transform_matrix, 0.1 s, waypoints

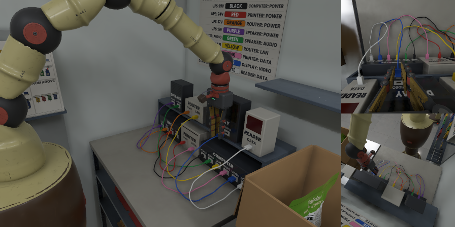R 716 -117 201, 6 1 -100, -1 100 1, 19. Base. Camera 85 -756 660, 50 77 -40, 84 -54 0
matrix: -0.998 -0.013 0.062 0.716 -0.012 1.000 0.014 -0.117 -0.062 0.013 -0.998 0.201; gripper: 0.019
base: 0.000 0.000 0.000

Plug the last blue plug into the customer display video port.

matrix: -0.998 -0.017 0.064 0.721 -0.016 1.000 0.015 -0.117 -0.065 0.014 -0.998 0.202; gripper: 0.009
